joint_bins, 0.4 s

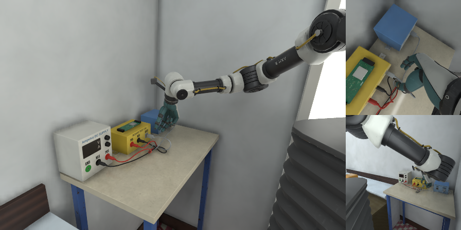R joints -6 60 92 44 -81 139, 381 -595 80, 49 20 -85, -53 -71 -47, 46, tips 15 16 124, 23 77 126, 6 78 125, -10 40 66, -21 39 59. Torso joints 378. Camera 545 250 442, -24 -91 -33, -97 24 4

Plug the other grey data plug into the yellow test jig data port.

128 128 128 128 128 128 147 128 115 129 125 143 128 127 108 111 128 128 128 128 128 128 128
